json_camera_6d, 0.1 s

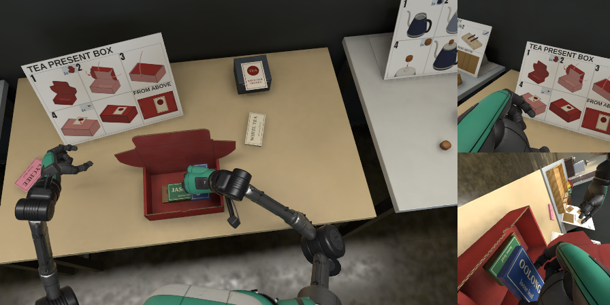R -89 81 1035, -4 -12 99, -99 12 -3, 35, tips 15 13 124, 15 80 125, 6 45 63, -10 43 56, -22 42 51. L -417 11 974, 47 -21 85, 73 63 -25, 33, tips 15 -13 125, 15 -80 125, 6 -43 74, -10 -40 66, -21 -39 60. Base. Camera 1898, 0 -39 -92
{"right": {"position": [-0.089, 0.081, 1.035], "rotation": [0.112, 0.985, 0.129, -0.993, 0.117, -0.030], "gripper": 0.035, "thumb": [0.015, 0.013, 0.124], "index": [0.015, 0.080, 0.125], "middle": [0.006, 0.045, 0.063], "ring": [-0.010, 0.043, 0.056], "little": [-0.022, 0.042, 0.051]}, "left": {"position": [-0.417, 0.011, 0.974], "rotation": [0.487, -0.744, -0.457, 0.734, 0.633, -0.248], "gripper": 0.033, "thumb": [0.015, -0.013, 0.125], "index": [0.015, -0.080, 0.125], "middle": [0.006, -0.043, 0.074], "ring": [-0.010, -0.040, 0.066], "little": [-0.021, -0.039, 0.060]}, "base": [0.000, 0.000, 0.000]}

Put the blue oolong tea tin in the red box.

{"right": {"position": [-0.129, 0.086, 1.036], "rotation": [0.111, 0.985, 0.133, -0.993, 0.116, -0.035], "gripper": 0.019, "thumb": [0.016, 0.033, 0.121], "index": [0.017, 0.061, 0.122], "middle": [0.006, 0.045, 0.063], "ring": [-0.010, 0.042, 0.056], "little": [-0.022, 0.041, 0.052]}, "left": {"position": [-0.416, 0.011, 0.974], "rotation": [0.487, -0.744, -0.458, 0.733, 0.633, -0.248], "gripper": 0.034, "thumb": [0.015, -0.013, 0.125], "index": [0.015, -0.079, 0.125], "middle": [0.006, -0.043, 0.075], "ring": [-0.010, -0.040, 0.066], "little": [-0.021, -0.039, 0.060]}, "base": [0.000, 0.000, 0.000]}
